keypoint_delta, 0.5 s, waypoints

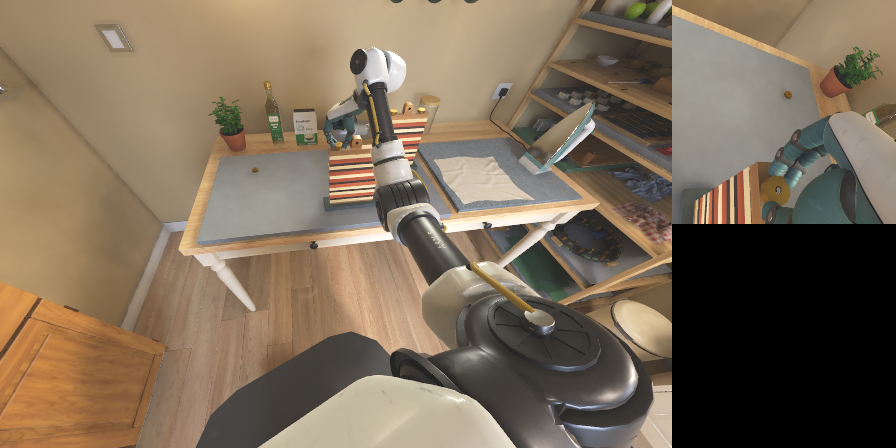R 16 373 621, 0 100 1, -93 0 37, 20, tips 15 30 124, 24 65 126, 6 64 125, -10 41 64, -21 39 57. Base. Head -29 49. Camera 666, 1 78 63, 100 -2 0

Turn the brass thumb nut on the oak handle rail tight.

R499501501477500491526500504t501509498i499494498m500496498r500500496l500500496 B500500500
